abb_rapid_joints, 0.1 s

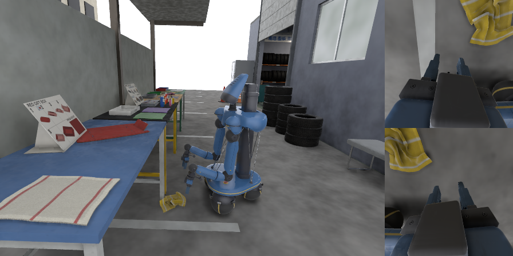R joints 3 -2 116 1 -106 -15, 444 -230 257, 15 2 -99, 22 -98 2, 45. L joints 4 -3 117 3 -104 -15, 440 232 253, 18 -4 -98, -19 -98 0, 45. Torso joints 80. Base. Camera 573 1786 1232, -10 -96 -26, -100 9 3
T_ROB_R: MoveAbsJ [3.1,-1.8,116.1,1.5,-105.6,-15.5], vmax, fine, tool0;
T_ROB_R: g_MoveTo 45.2;
T_ROB_L: MoveAbsJ [4.4,-3.4,117.0,3.1,-103.5,-14.6], vmax, fine, tool0;
T_ROB_L: g_MoveTo 44.8;
Set_torso [79.6];
Set_base [0.0,0.0,0.0];

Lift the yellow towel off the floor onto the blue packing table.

T_ROB_R: MoveAbsJ [1.8,-1.0,112.7,2.0,-104.1,-22.5], vmax, fine, tool0;
T_ROB_L: MoveAbsJ [2.5,-2.9,114.1,3.3,-102.0,-19.8], vmax, fine, tool0;
Set_base [0.0,-0.1,0.0];
